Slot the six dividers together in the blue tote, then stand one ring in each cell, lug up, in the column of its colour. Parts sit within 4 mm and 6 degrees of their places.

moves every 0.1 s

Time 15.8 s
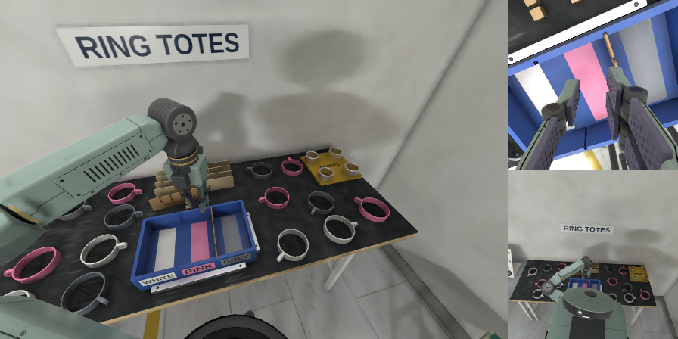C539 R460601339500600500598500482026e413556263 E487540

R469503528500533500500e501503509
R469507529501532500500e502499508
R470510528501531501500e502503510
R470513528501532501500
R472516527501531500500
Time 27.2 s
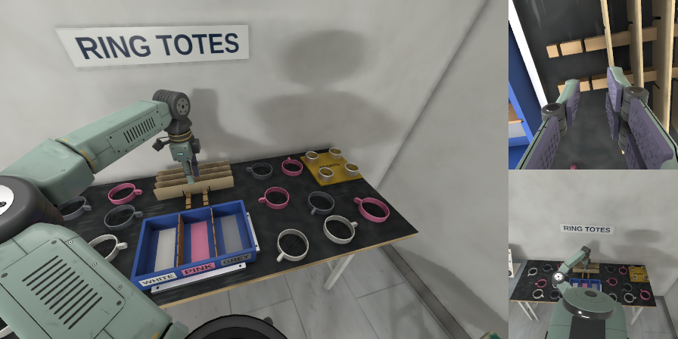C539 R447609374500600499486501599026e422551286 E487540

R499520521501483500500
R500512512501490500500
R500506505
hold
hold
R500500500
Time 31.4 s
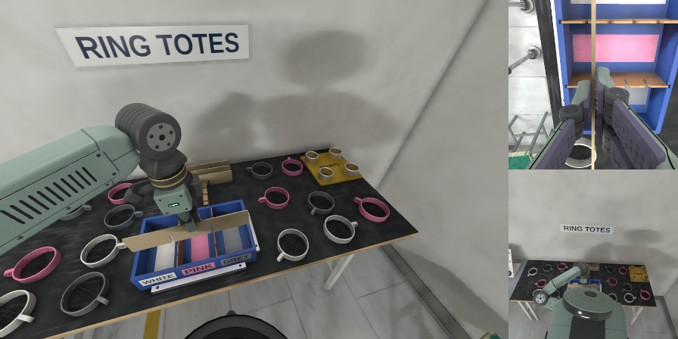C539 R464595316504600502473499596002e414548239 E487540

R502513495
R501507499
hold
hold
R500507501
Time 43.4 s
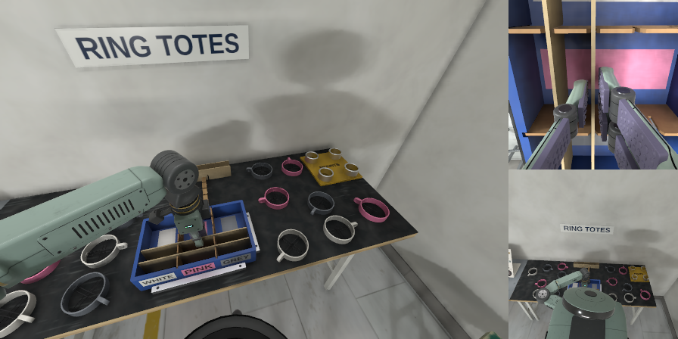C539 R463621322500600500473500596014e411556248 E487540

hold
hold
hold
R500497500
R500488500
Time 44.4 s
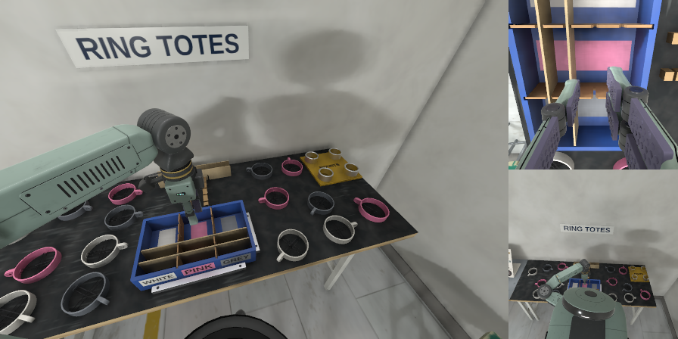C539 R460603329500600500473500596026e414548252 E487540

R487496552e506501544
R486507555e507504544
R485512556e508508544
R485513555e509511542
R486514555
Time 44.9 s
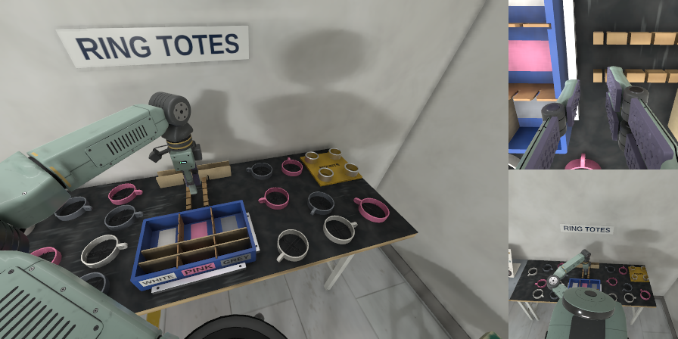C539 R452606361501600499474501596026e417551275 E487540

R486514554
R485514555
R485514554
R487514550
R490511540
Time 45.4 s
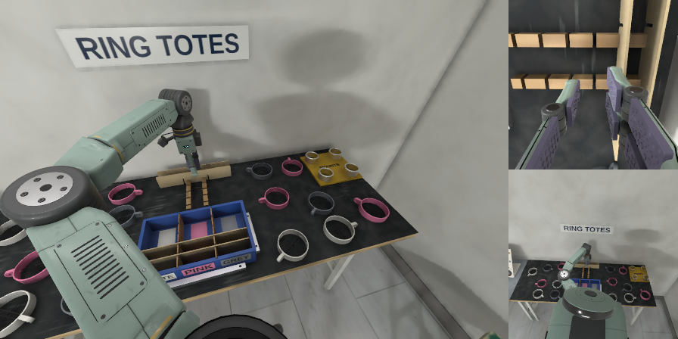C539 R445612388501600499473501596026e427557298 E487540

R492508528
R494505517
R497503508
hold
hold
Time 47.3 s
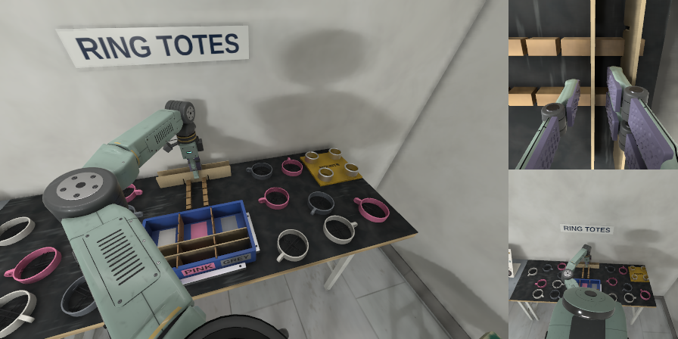C539 R443622395500600500473500596026e431563305 E487540

hold
hold
hold
hold
hold
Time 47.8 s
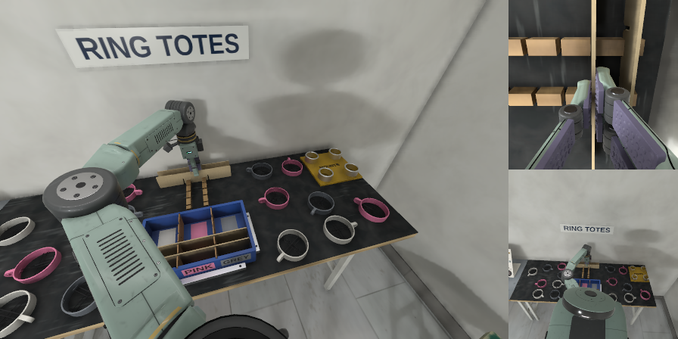C539 R443622395500600500473500596002e431563305 E487540

hold
hold
R500499500
R500491500
R500481499
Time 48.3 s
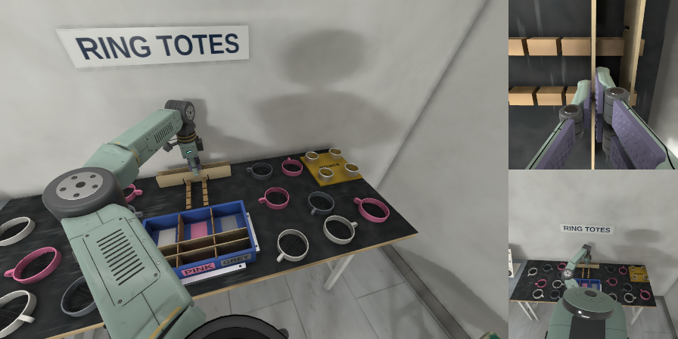C539 R442621395500600500473500596002e431563305 E487540

R501468497
R502458493
R505457480
R509461466
R511470456500500499500e481483465
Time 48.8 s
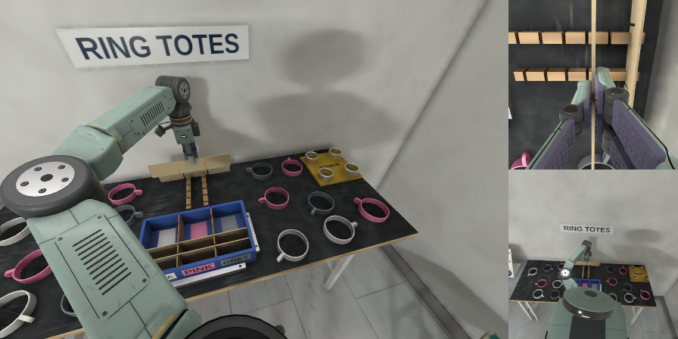C539 R445601386500600501473499596002e429552298 E487540

R513478450e479488460
R514485446499500498500
R515488444
R515492443499500498500
R516495443499500498500
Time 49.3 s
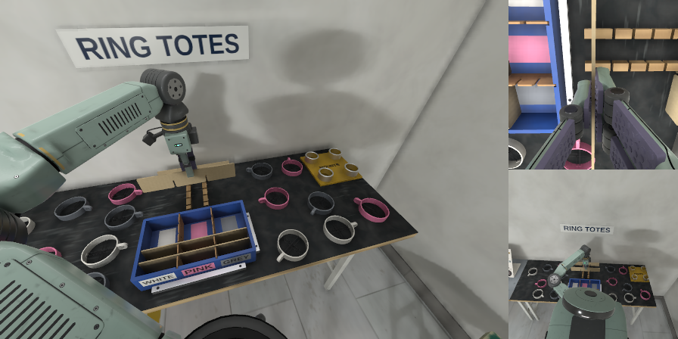C539 R453593358501600502473498596002e419545274 E487540

R516500443499500498500
R515505446499500498500e489505459
R512511455
R510515464
R506516479
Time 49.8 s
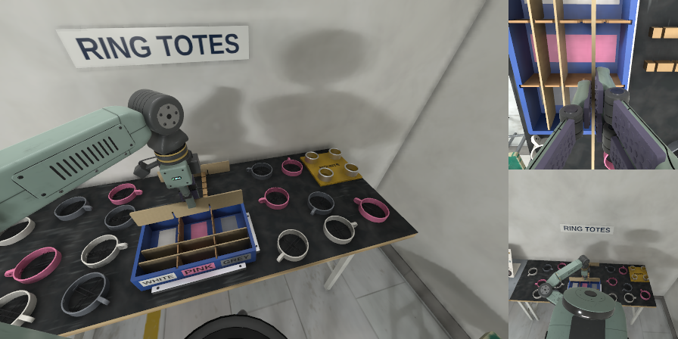C539 R460596332503600502473499596002e414547253 E487540

R503514491499500499500
R501509497
hold
hold
hold
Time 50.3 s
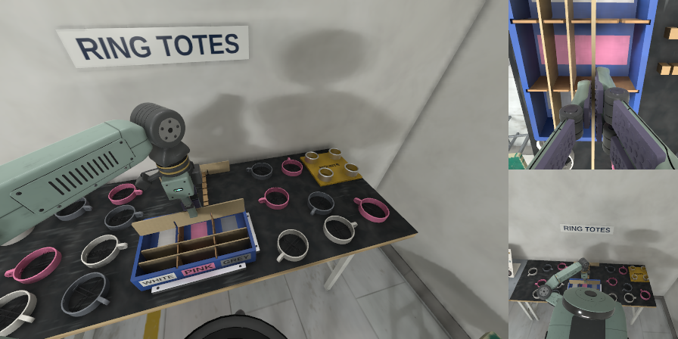C539 R461600330504600501473500596002e413549251 E487540

R500508501
R500515501
R500516500
R499513500
R497509499
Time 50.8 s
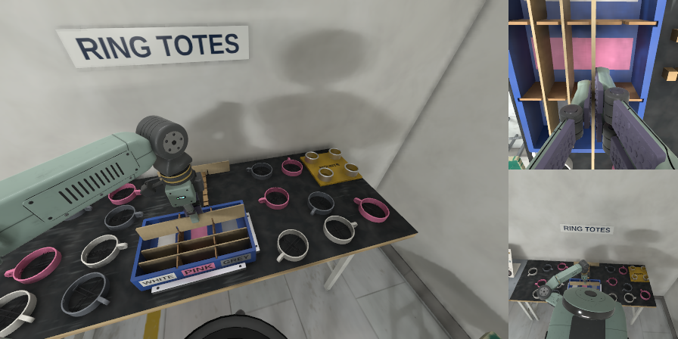C539 R461607330504600501473500596002e413551252 E487540

R496506499
R497506499500500501500
R500508500500500502500
R502512500499500503500
R502518501499500503500
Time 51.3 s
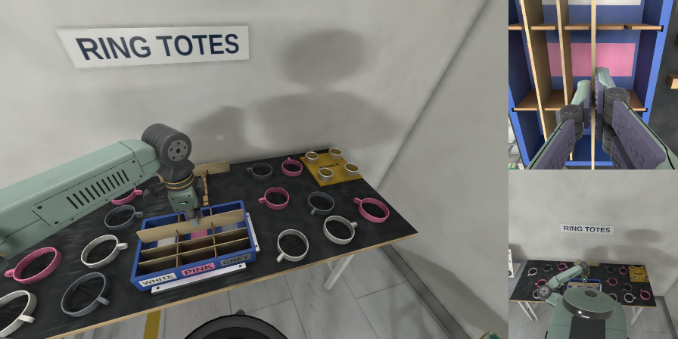C539 R460611330501600500473500596002e412552252 E487540

R502524501e498510507
R501527500
R501522499
R500514500
R500506500
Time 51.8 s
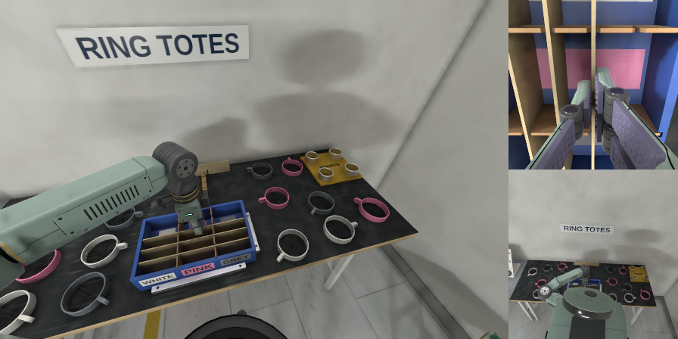C539 R460621330500600500473500596002e411556254 E487540

hold
hold
R500500500
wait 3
R500500500500500500520
hold
hold
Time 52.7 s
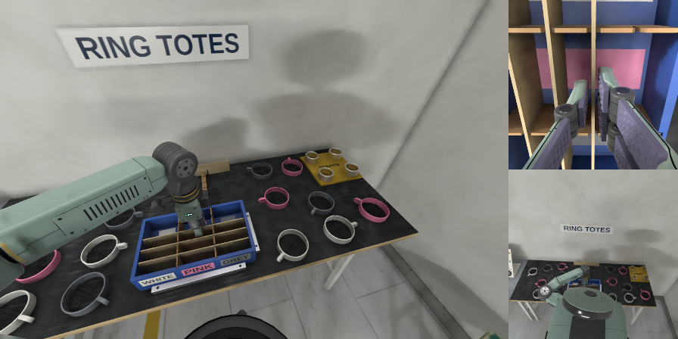C539 R460621330500600500473500596013e411556254 E487540

hold
hold
hold
R500497500
R500488500
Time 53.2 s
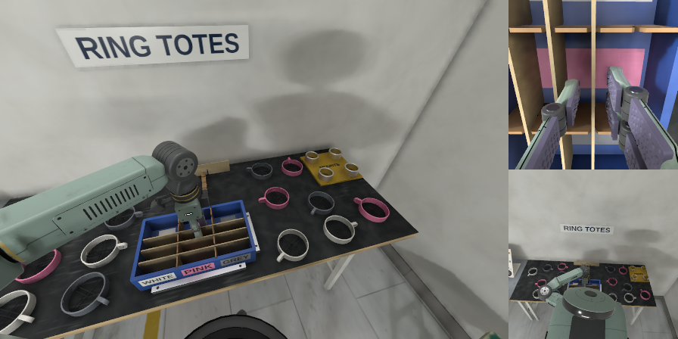C539 R460620330500600500473500596026e411556254 E487540

R500476502
R499462506
R496457515
R492465532
R488479546
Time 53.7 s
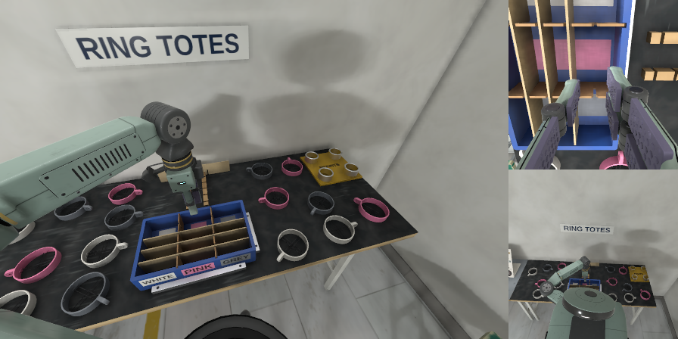C539 R458602340501600500473500596026e414548258 E487540

R486496552501500501500e507503540
R486506555
R486512554
R485514555
R485514556502500501500
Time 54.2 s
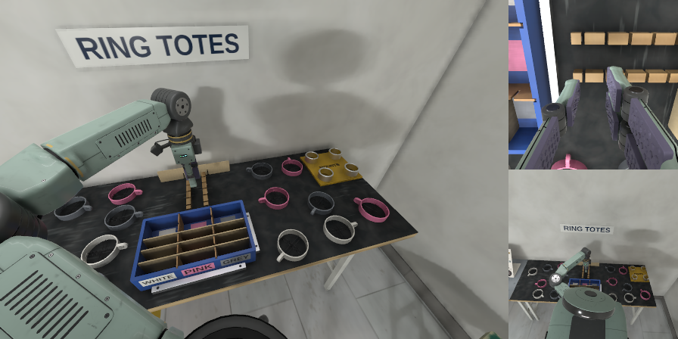C539 R451605365500600500473500596026e419551281 E487540

R486515556
R486514555502500501500
R486514553
R487513549502500501500
R489511541
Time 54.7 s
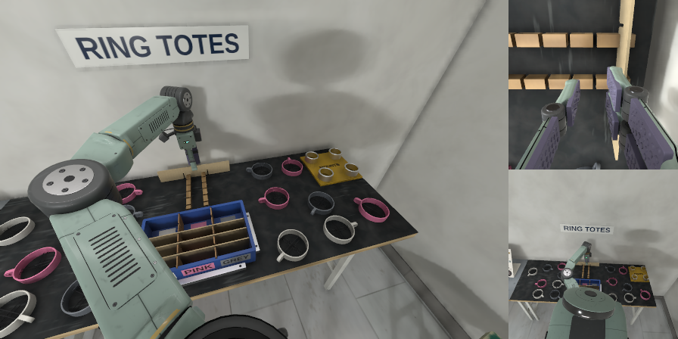C539 R442612396500600502473498596026e431558303 E487540

R492508529
R495505517
R497503507
R499502502
hold
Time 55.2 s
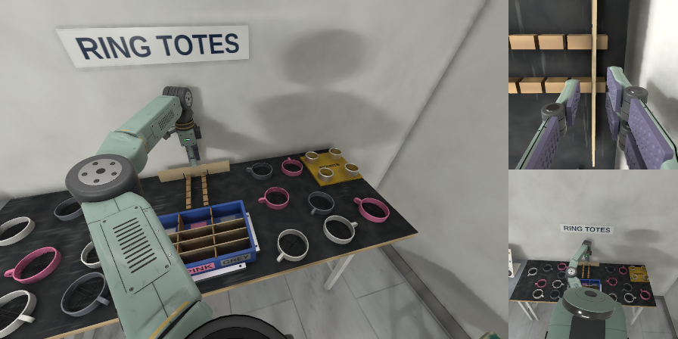C539 R440614402499600503473497596026e437560311 E487540

hold
R500505500
R500511501
R500515501
R500516500
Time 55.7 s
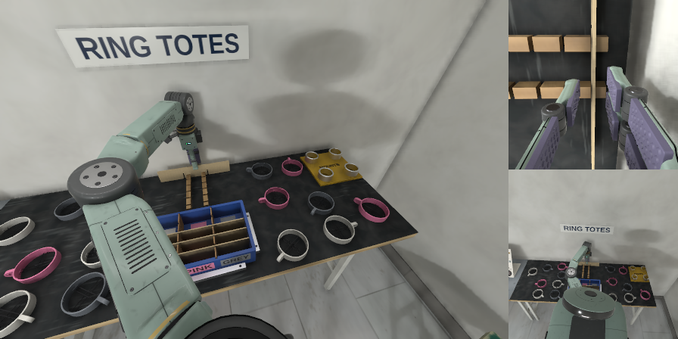C539 R441619403499600503473497596026e436562311 E487540

R500514500
R500511500
R500506500
hold
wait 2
R500499500500500500474
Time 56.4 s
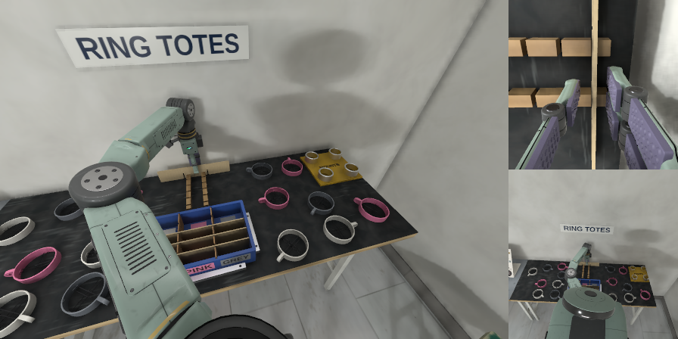C539 R440623403499600503473497596026e436564310 E487540

hold
hold
hold
hold
hold
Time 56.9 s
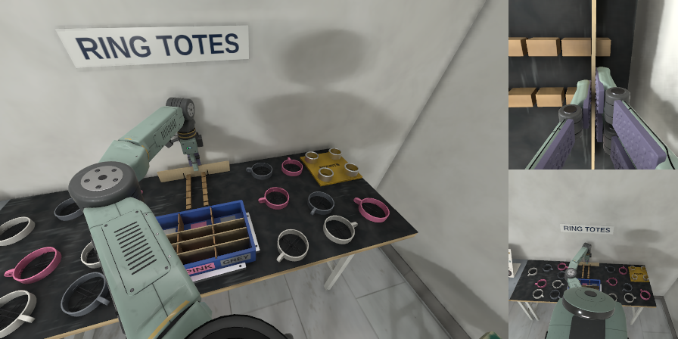C539 R440622403499600503473497596003e436564310 E487540

hold
hold
hold
hold
R500496500
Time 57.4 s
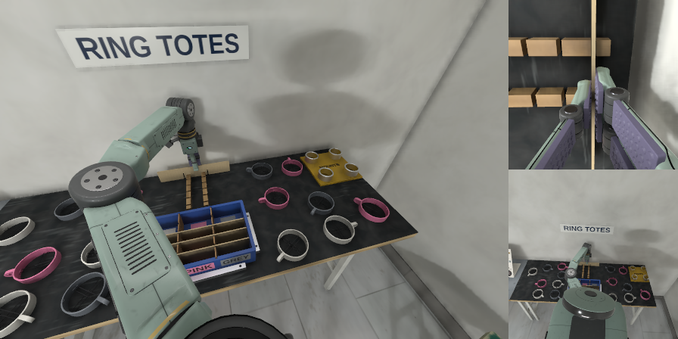C539 R440622403499600503473497596002e436564310 E487540

R500488500
R501476498
R502464493
R504461482
R509465468500500499500
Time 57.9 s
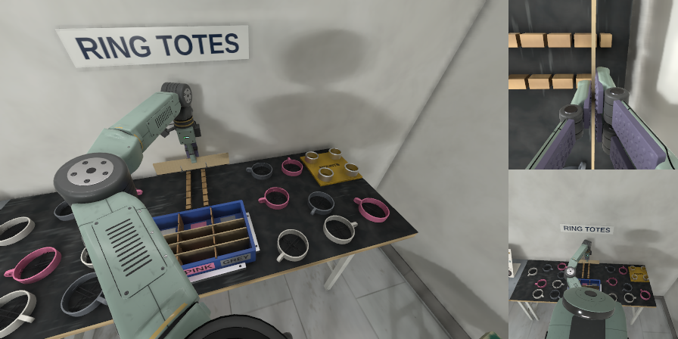C539 R441608399499600503473496596002e435557307 E487540

R511471456e475484464
R512479450499500498500e475487461
R514484446498500498500e477487458
R514486446498500498500e480489459
R515487444498500498500
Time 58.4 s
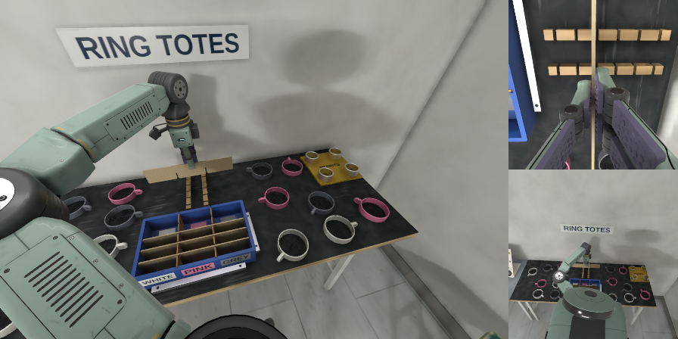C539 R449597373500600504473497596002e422549285 E487540

R514487445498500498500
R515490444498500498500
R514494446498500498500
R513502452498500498500
R510512463
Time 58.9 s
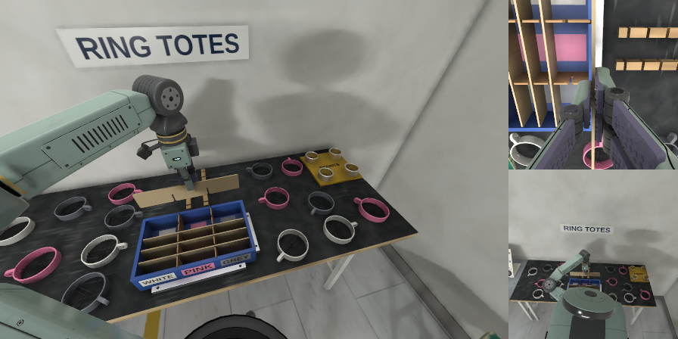C539 R457593344502600502473499596002e416545263 E487540

R507517476499500498500e493511483
R503517488
R501512497
hold
hold
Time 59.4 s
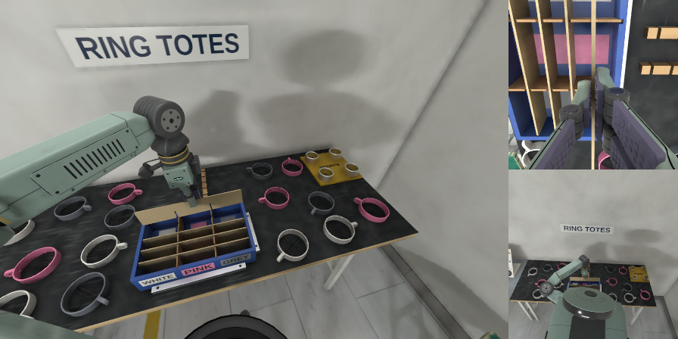C539 R459600338504600501473500596002e414548258 E487540

hold
R499508500
R499515500
R500516500
R500513499
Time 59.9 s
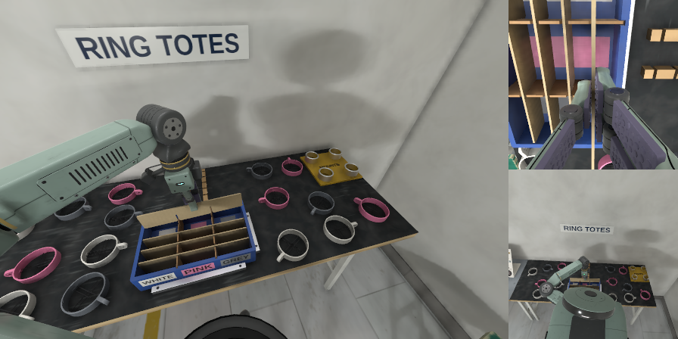C539 R458604338504600501473500596002e413550258 E487540

R497509499
R495506499
R497506499500500501500
R500507500499500502500
R502512500499500503500
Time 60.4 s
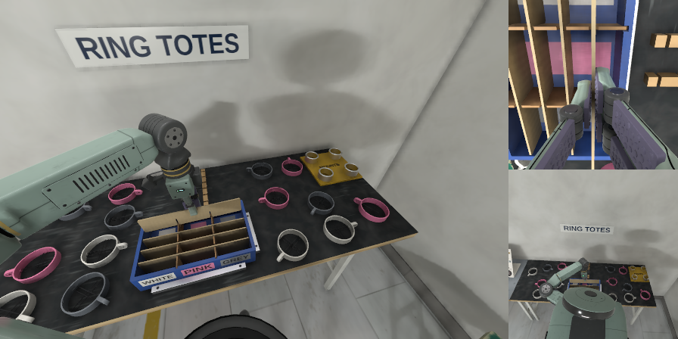C539 R457609338503600501473500596002e413552257 E487540

R502518501499500503500
R502524500
R501526500500500500500
R500522500
R500514500e497511501
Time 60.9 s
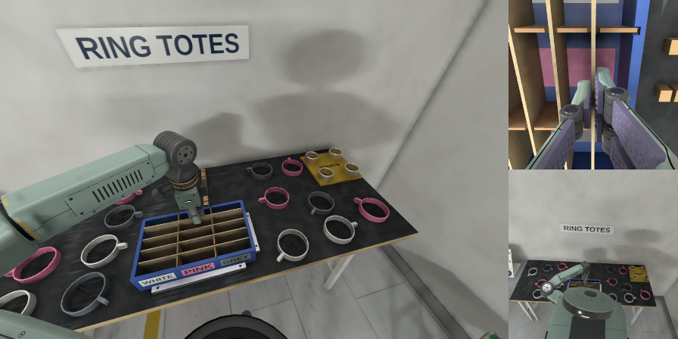C539 R458620338500600500473500596002e412555260 E487540

R500506500e498507500
R500502500
hold
hold
R500500500
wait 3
R500500500500500500520
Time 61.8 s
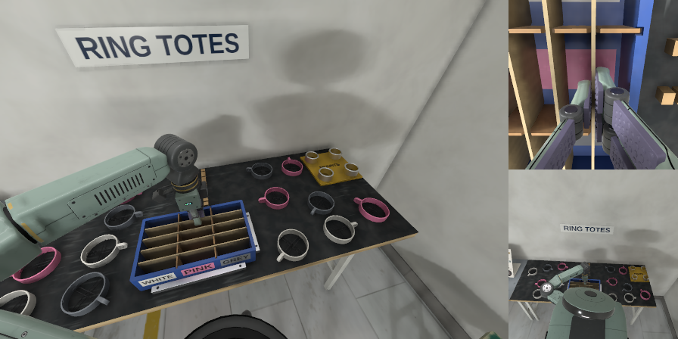C539 R458621338500600500473500596002e412556260 E487540

hold
hold
hold
hold
hold
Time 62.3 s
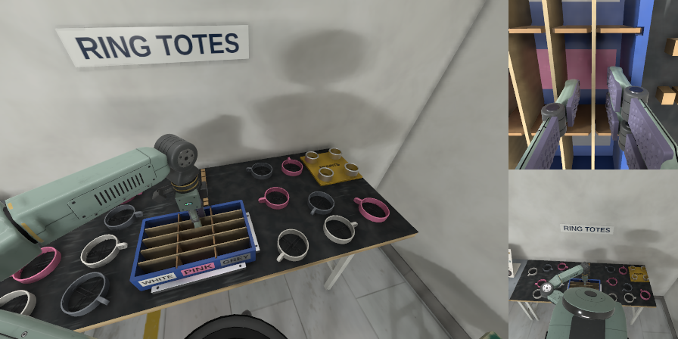C539 R458621338500600500473500596026e412556260 E487540

R500497500
R500491500
R499480500
R497467501500500501500
R489461503499500505500
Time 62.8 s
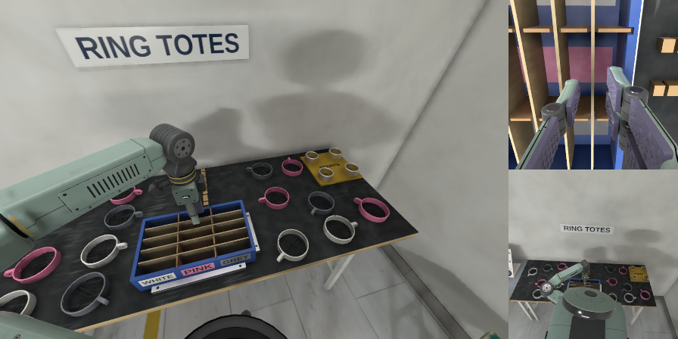C539 R457612338499600500473500596026e413552259 E487540

R474466507497500511500
R460477511495501517500
R450494514494501521500
R446508515494501523500e509489519
R445515515495502523500
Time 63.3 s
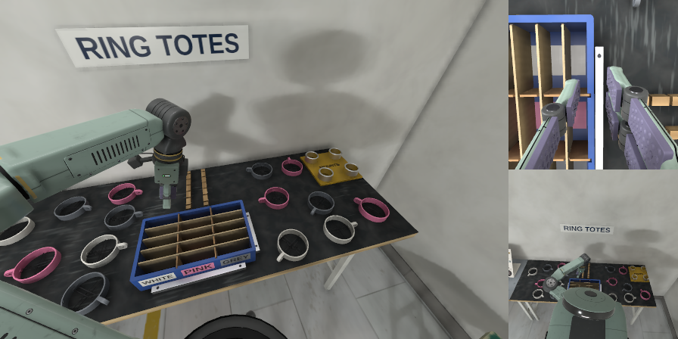C539 R439603343473596493474500597026e419541266 E487540

R447518514495502523500
R448520514495502523500
R452521513496501521500
R461521511497501517500
R471520508498502513500
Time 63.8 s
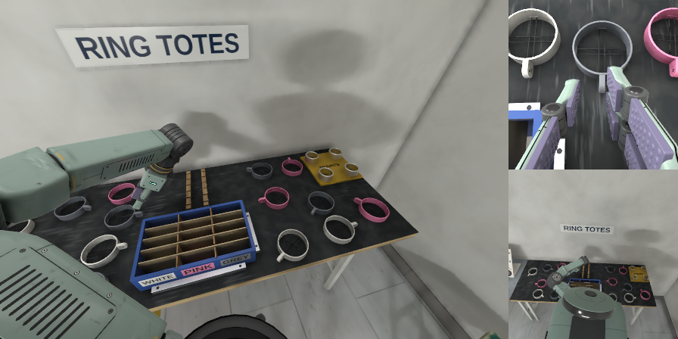C539 R412613349439578485476500597026e422542277 E487540

R484517505499502508500
R493513502500501504500
R498507500
hold
R500501500
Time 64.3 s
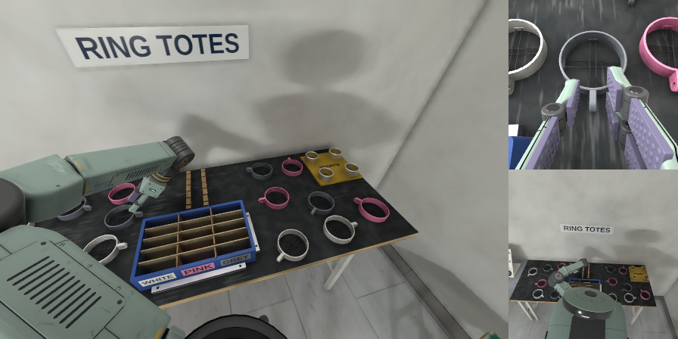C539 R405619351431571484478500597026e421545280 E487540

hold
hold
R500505500
R500511500
R500516500
R500518500
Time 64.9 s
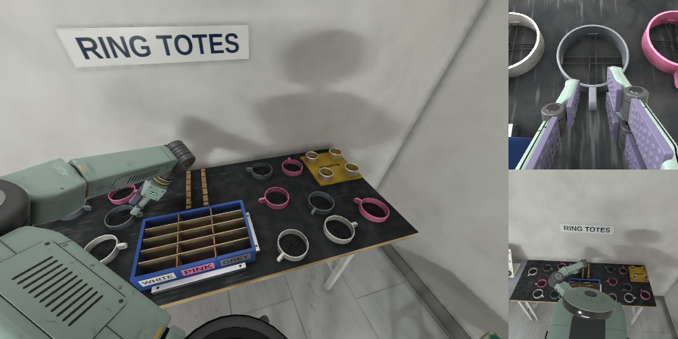C539 R405624351431571484478500597026e421547281 E487540

R500514500
R500510500
R500506500
hold
hold
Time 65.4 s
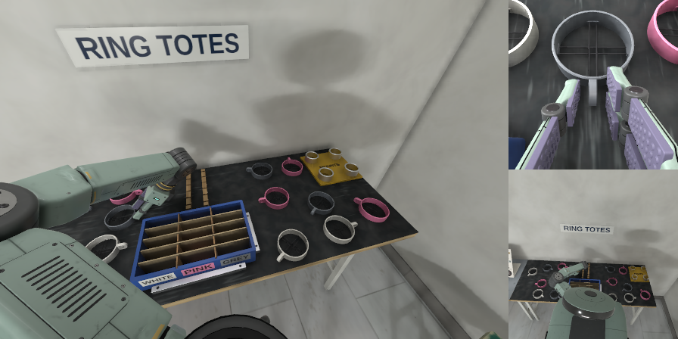C539 R405628351431571485478500597026e420550282 E487540

hold
R500500500500500500474
hold
hold
hold
hold
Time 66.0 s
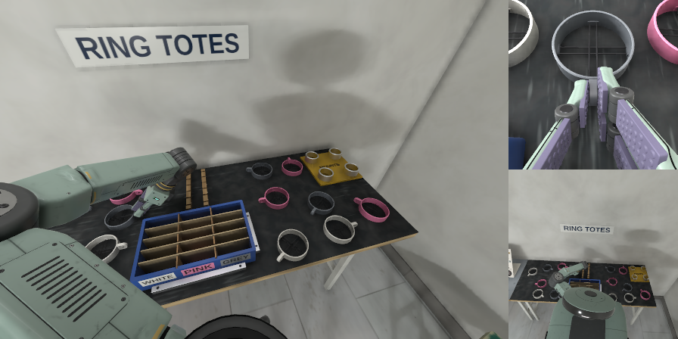C539 R405628351431571485478500597008e420550282 E487540

hold
hold
hold
R500494500
R500484500
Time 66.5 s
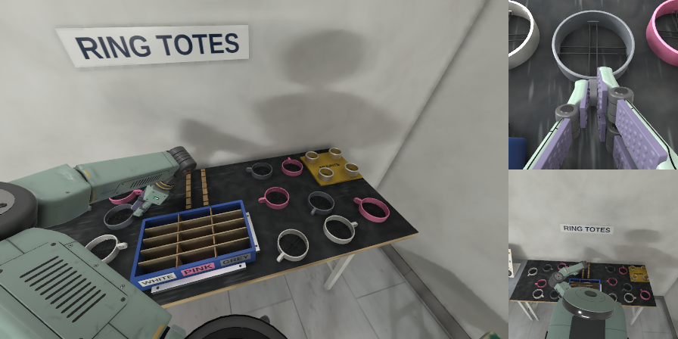C539 R405626351431571485478500597007e420549281 E487540

R507473498500504497500e499487486
R518463494501510490500e492490469
R529457490502516484500e487494454
R537456486501521479500e484505450
R542460485499524476500e486509455
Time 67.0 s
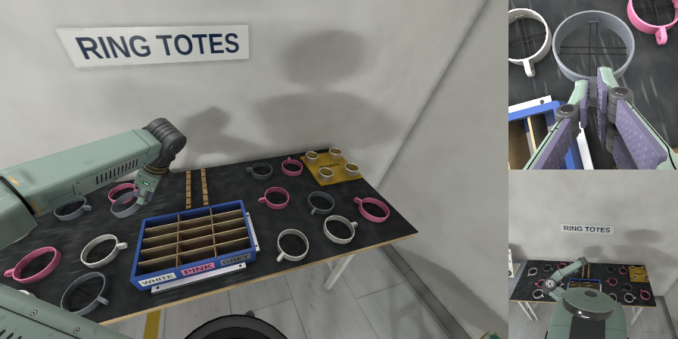C539 R419606347450587503505499600007e416546264 E487540

R543466484497524475500e490510465
R544471484495524475500e494507476
R545474483493525475500e497505486
R546477483491525476500e498506498
R546481483489525477500
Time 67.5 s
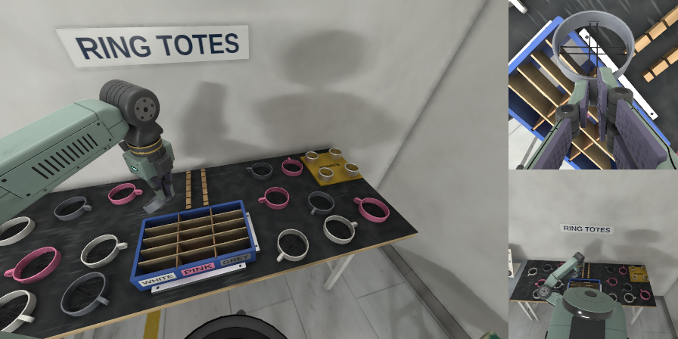C539 R443591338495600505548498588007e413549252 E487540

R545485483486524478500
R544489483484524479500e503499521
R544493483483524481500e505497526
R542496483482523483500e506499530
R542498483481523484500e507503536
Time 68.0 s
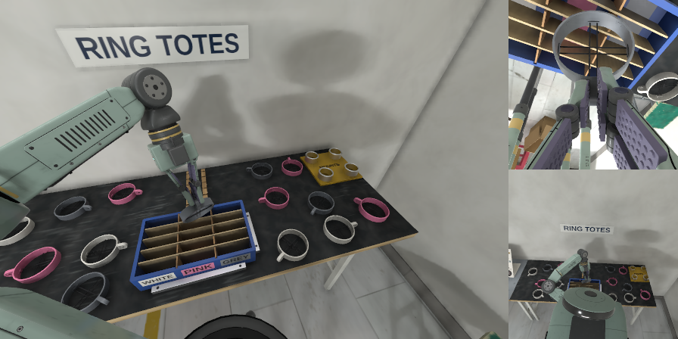C539 R466586329525593471580497559007e414550264 E487540

R541500483480523487500e511499538
R538502483480521489500e515494538
R534503485481519491500
R527503488485515494500
R518503493490510497500
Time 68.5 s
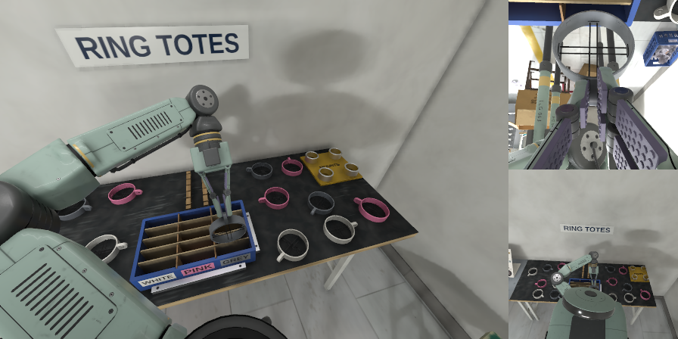C539 R484587321522573436595497530007e421551284 E487540

R509501496495505498500
R503500498498502499500
hold
R500500500
hold
R500506500500499500500
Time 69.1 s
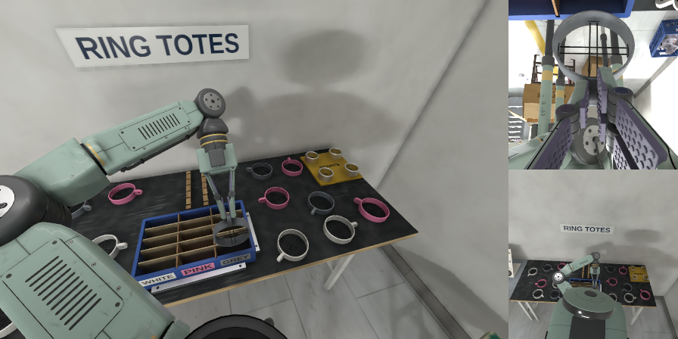C539 R486588320521571433596496527007e422552287 E487540

R500516500500498500500
R500525500e497506498
R500529500e499498497
R500529500500500500500e499500499
R500526500
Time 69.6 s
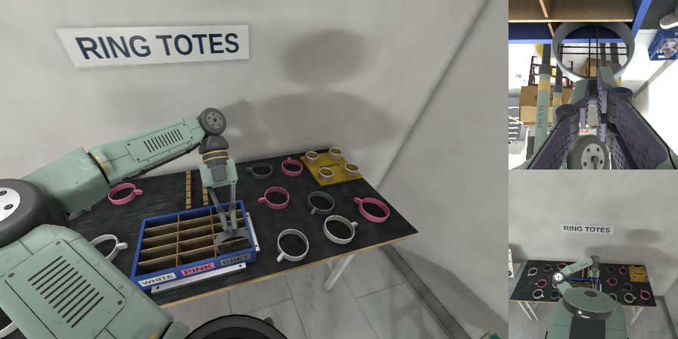C539 R486600320523570432596496528007e421554287 E487540

R500521500
R500516500
R500509500
R500504500
hold
hold
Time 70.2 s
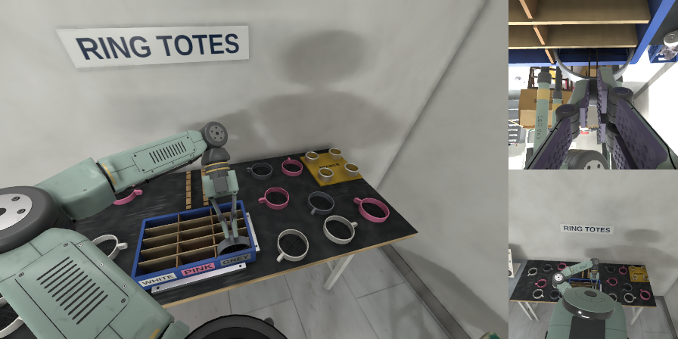C539 R486607320523570432596496528007e421558288 E487540

R500500500
hold
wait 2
R500500500500500500519
hold
hold
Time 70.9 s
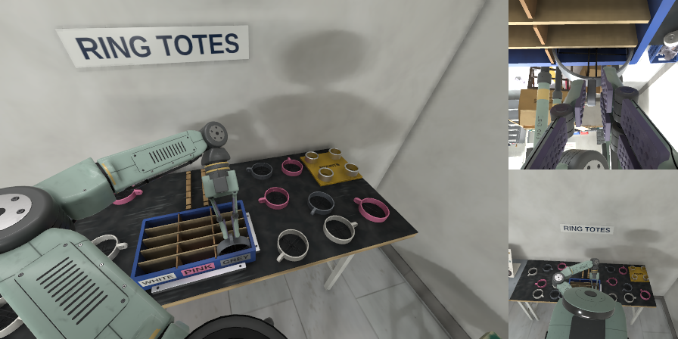C539 R486607320523570433596496528018e421558288 E487540

hold
hold
hold
R500497500
R500488500
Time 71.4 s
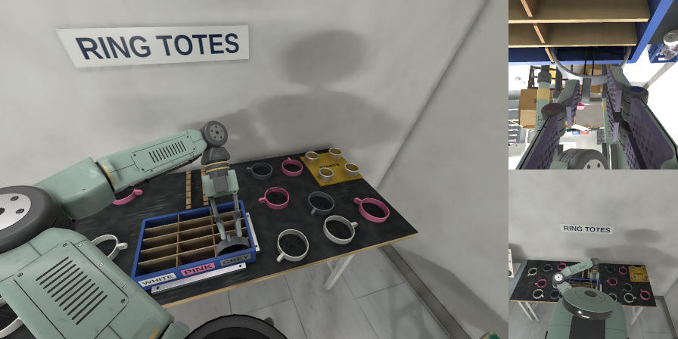C539 R486607320523570433596496528026e421557288 E487540

R501477501
R506465502500503500500
R518463504501508500500
R537476507501517501500
R551493510501524501500
